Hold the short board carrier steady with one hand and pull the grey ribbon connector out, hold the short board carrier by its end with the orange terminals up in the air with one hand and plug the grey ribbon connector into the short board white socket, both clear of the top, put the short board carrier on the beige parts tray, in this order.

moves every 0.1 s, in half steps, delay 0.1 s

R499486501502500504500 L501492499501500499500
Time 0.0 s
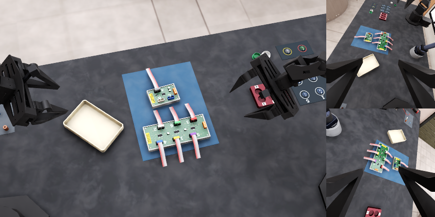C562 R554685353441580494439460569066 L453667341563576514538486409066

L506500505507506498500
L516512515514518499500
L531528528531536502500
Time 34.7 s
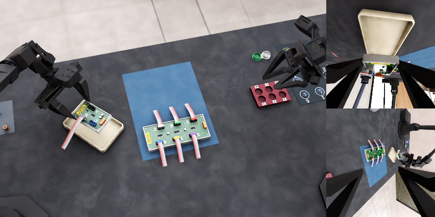C562 R572680366424562480440422483065 L453719363554574460554506584059

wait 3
L503500506504502498500
L504520504
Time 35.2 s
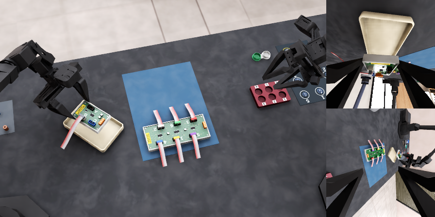C562 R572680366424562480440422483065 L453719363553574460555506584059

L507542504504504498500
L509562502503504500500
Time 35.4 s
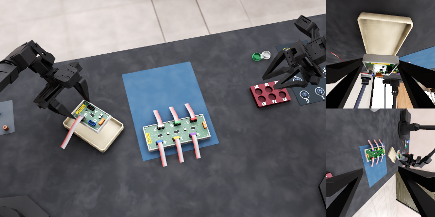C562 R572680366424562480440422483065 L453720363553575460555505583059

L510570501501504499500
L508570500501504499500
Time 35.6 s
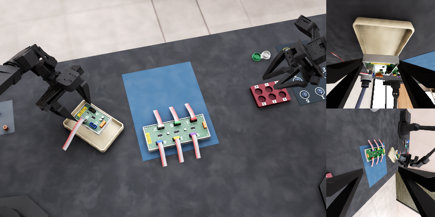C562 R572680366424562480440422483065 L454725363553575460556504583059

L506560500
L504550498
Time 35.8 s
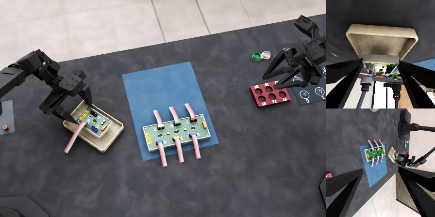C562 R572680366424562480440422483065 L454730363552575460557504582059

L504536498
L504524498
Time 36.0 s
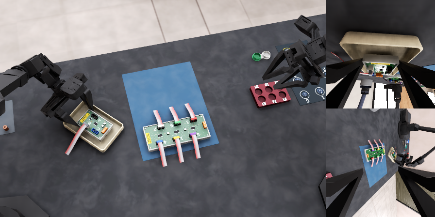C562 R572680366424562480440422483065 L454734363552575460558504582059

hold
hold
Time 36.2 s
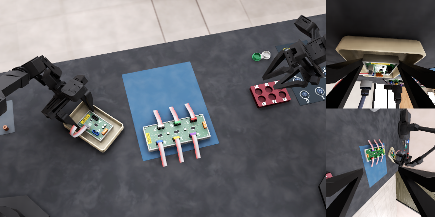C562 R572680366424562480440422483065 L454736364553575460558503582059

hold
L503506497500500500510
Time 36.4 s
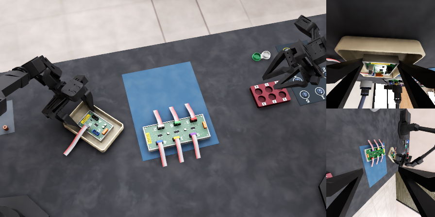C562 R572680366424562480440422483065 L454736364553575460558503582059

hold
hold
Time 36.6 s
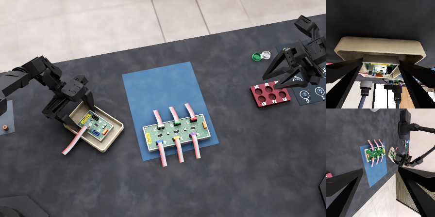C562 R572680366424562480440422483065 L454736364553575460558503582066

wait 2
L503488503503500500500
L502466507506500500500
L500444506
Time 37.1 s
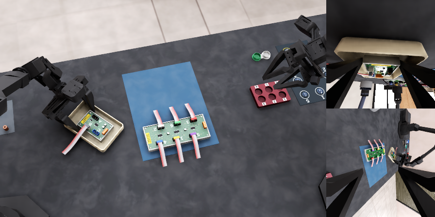C562 R572680366424562480440422483065 L454736363553575460558503582066

L496426499
L491406486
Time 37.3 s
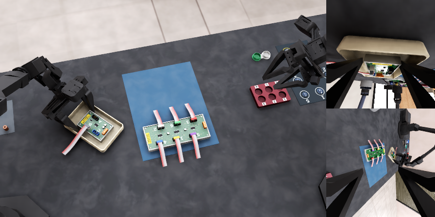C562 R572680366424562480440422483065 L454735363552575459558505582066

L482396470510500498500
L466396439
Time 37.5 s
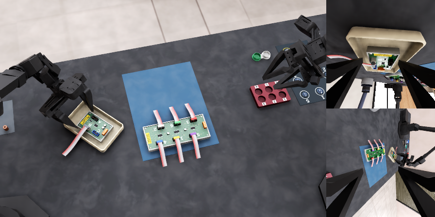C562 R572680366424562480440422483065 L453730362552575459558504581066

L453398413
L445404395507500498500
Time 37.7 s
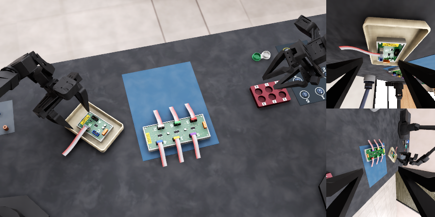C562 R572680366424562480440422483065 L451724357552575459558504581066

L445412389
L452424399
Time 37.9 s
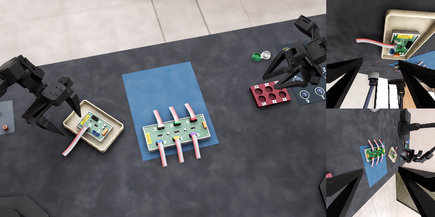C562 R572680366424562480440422483065 L447717349552575460558504582066

L463440419
L474456446
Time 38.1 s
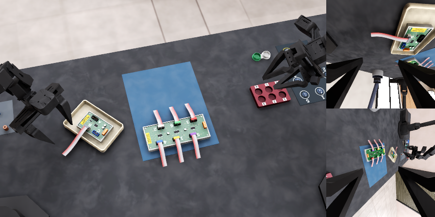C562 R572680366424562480440422483065 L443713341552575460558503582066

hold
hold
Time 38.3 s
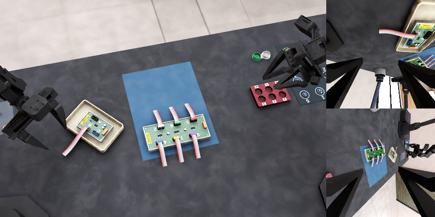C562 R572680366424562480440422483065 L442710337552575460558503582066

L498486493
hold
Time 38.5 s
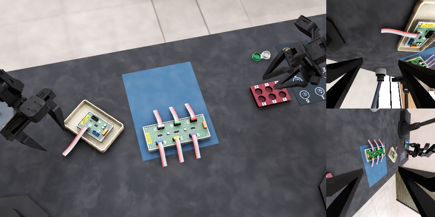C562 R572680366424562480440422483065 L441710336552575460558503582066

hold
hold
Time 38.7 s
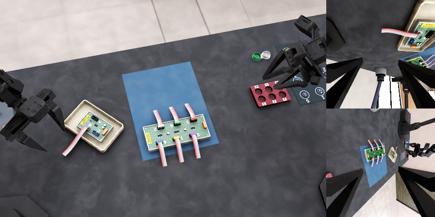C562 R572680366424562480440422483065 L441710336552575460558503582066

hold
hold
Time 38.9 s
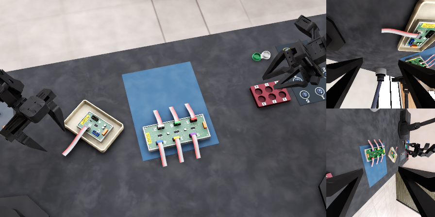C562 R572680366424562480440422483065 L441710336552575460558503582066

hold
hold
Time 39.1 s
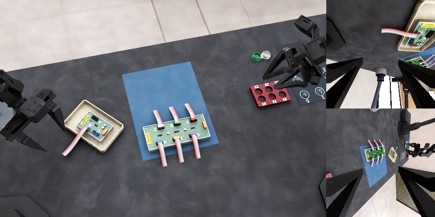C562 R572680366424562480440422483065 L441710336552575460558503582066

done
